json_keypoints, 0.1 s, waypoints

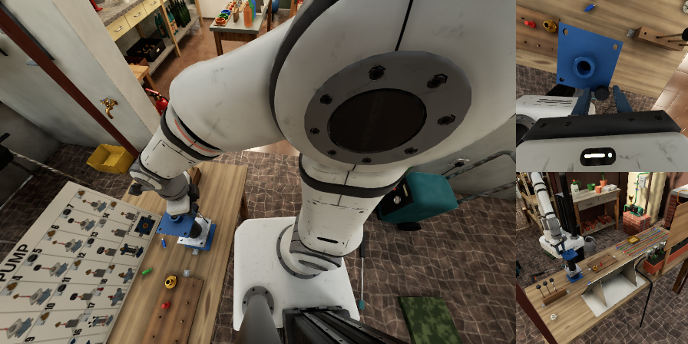R 190 342 271, 0 -1 -100, 99 15 0, 40. Base. Camera -8 147 788, 52 -3 -85, -5 -100 0
{"arm": {"points": [189.8, 342.6, 391.1, 159.7, 337.6, 271.2, 219.3, 346.3, 271.0]}, "base": [0.0, 0.0, 0.000]}

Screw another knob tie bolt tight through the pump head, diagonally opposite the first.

{"arm": {"points": [197.0, 346.3, 428.6, 167.6, 338.6, 308.7, 226.1, 352.9, 308.5]}, "base": [0.0, 0.0, 0.001]}
